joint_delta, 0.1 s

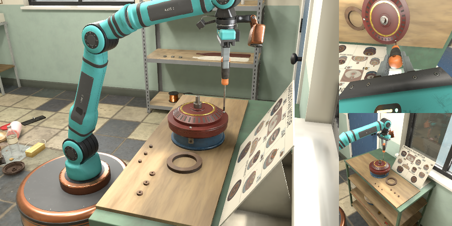R joints 14 16 62 0 103 -25, 770 -182 288, 0 0 -100, -19 98 0, 31. Base. Camera 832 -1323 620, -21 89 -41, 98 21 -4

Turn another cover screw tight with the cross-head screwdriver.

R501502498500501165469 B500500500
